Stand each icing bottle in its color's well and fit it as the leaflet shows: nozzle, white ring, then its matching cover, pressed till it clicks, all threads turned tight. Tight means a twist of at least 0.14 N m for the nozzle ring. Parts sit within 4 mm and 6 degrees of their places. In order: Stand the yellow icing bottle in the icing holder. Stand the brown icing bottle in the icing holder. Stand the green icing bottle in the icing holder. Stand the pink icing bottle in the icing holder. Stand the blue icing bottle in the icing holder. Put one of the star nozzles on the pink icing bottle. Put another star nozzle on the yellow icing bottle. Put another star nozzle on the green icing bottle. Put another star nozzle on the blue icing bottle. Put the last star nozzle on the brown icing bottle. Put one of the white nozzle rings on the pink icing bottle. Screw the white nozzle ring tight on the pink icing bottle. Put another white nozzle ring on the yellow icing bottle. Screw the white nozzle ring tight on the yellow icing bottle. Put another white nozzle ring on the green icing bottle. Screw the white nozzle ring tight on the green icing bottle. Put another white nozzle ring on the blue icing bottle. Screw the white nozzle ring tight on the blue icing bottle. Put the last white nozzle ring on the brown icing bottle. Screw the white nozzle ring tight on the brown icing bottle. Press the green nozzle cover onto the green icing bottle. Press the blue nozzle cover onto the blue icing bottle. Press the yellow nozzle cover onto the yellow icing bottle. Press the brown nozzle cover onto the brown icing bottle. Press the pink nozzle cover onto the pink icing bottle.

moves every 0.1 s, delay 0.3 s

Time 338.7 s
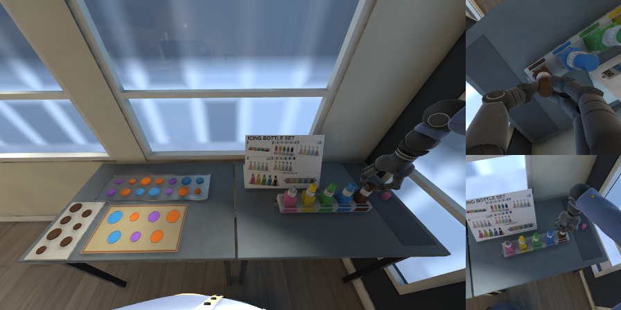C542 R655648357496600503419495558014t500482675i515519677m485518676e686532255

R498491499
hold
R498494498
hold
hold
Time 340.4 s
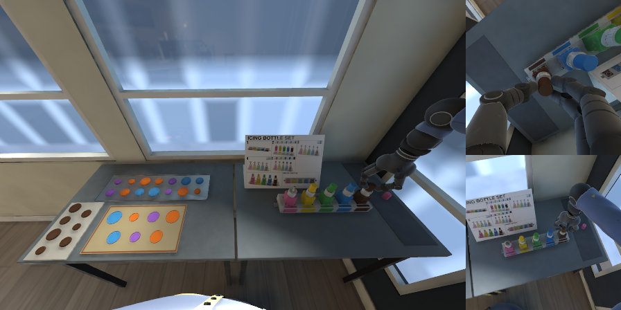C542 R654647356496600503419495558021t500478675i515523678m485521677e685532253

R513470503500500499500i500501500m500501500
R527474505499500499500t500498501i500501501m500501501
R540491509499500499500t500497502i500502501m500502501
R546509510499500499500t500496502e498503510
R546522510499500498500m500502501e498506513
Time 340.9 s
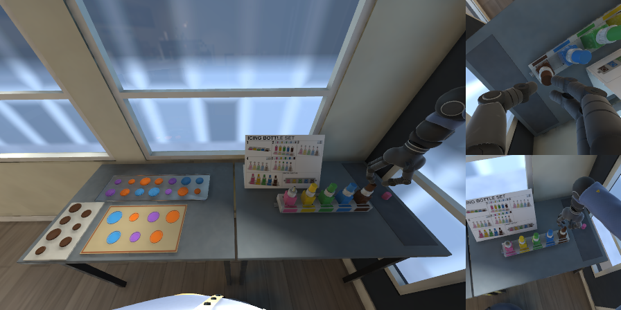C542 R661636357496600503419495558024t500477674i515524677m485523677e685528252

R544527510e498510515
R540532507500500498500i500501500e498514517
R537534507500500498500t500499500e498516517
R532537506e497516519
R527538505500500498500e497519518
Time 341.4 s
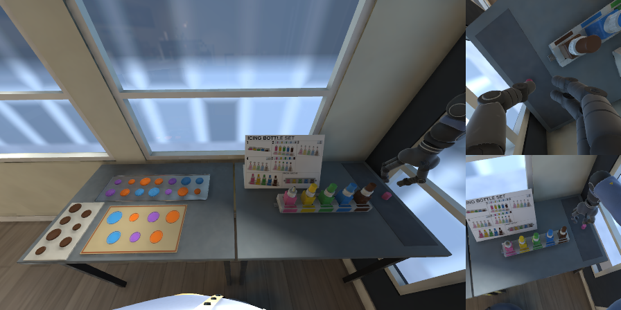C542 R686648363497600500419497558029t500473676i515525678m485526678e684532258

R518532504e499523513
R509525502501500498500e501525508
R503515499
R500507498
hold
